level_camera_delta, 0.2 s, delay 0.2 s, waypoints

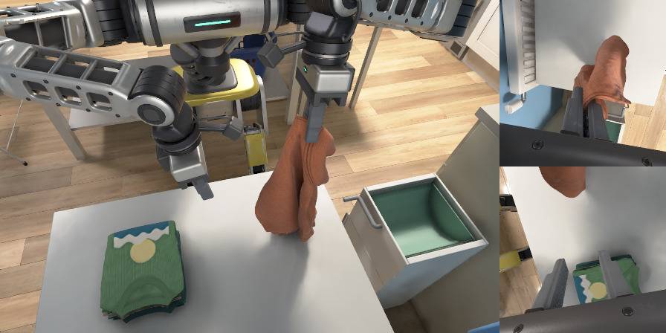R -79 468 331, 17 98 4, 24 0 -97, 39. L 104 371 363, -3 96 -28, -10 27 96, 3. Base. Camera 1439, 1 79 62, 100 -1 0

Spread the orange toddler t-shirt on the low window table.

R482498496504500481503 L500497500500500500501 B499500500
